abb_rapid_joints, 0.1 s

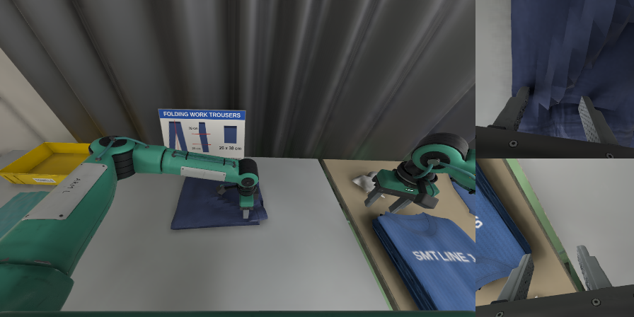R joints 96 89 -93 127 -88 92 -122, 403 -436 198, 0 0 -100, 33 94 0, 55. L joints 83 14 -104 101 80 -76 -1, 489 -32 43, 0 0 -100, 100 1 0, 63. Torso joints 633. Base. Head 0 42. Camera 138 -3 631, 74 0 -67, 0 -100 0
T_ROB_R: MoveAbsJ [96.1,88.8,-93.5,127.4,-88.3,92.1,-122.2], vmax, fine, tool0;
T_ROB_R: g_MoveTo 55.0;
T_ROB_L: MoveAbsJ [83.2,14.1,-103.5,100.9,80.5,-76.3,-0.8], vmax, fine, tool0;
T_ROB_L: g_MoveTo 63.1;
Set_torso [633.3];
Set_base [0.0,0.0,0.0];
Set_head [-0.1,42.0];

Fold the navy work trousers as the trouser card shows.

T_ROB_L: MoveAbsJ [82.8,13.9,-103.7,100.6,80.1,-76.1,-0.7], vmax, fine, tool0;
